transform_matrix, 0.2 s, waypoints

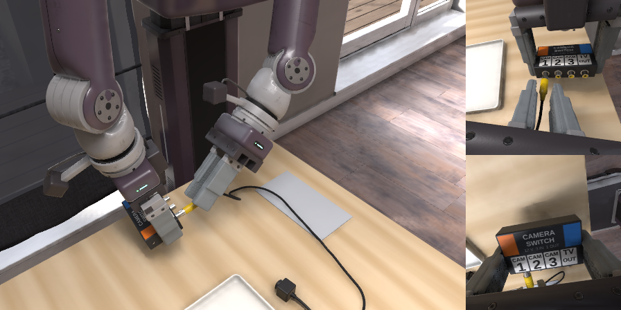R 356 -392 60, 1 26 -96, -100 8 1, 90. L 388 -333 84, 7 -77 -63, -95 15 -28, 21. Camera 788 -567 540, -62 46 -64, 59 80 -1
right matrix: -0.075 -0.997 0.013 0.356 -0.962 0.075 0.264 -0.392 -0.264 0.007 -0.964 0.060; gripper: 0.090
left matrix: -0.313 -0.947 0.068 0.388 -0.620 0.149 -0.770 -0.333 0.719 -0.283 -0.634 0.084; gripper: 0.021

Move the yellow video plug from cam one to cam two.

right matrix: -0.074 -0.997 0.013 0.356 -0.961 0.075 0.264 -0.392 -0.265 0.007 -0.964 0.060; gripper: 0.080
left matrix: -0.275 -0.960 0.047 0.388 -0.623 0.141 -0.769 -0.336 0.732 -0.240 -0.637 0.083
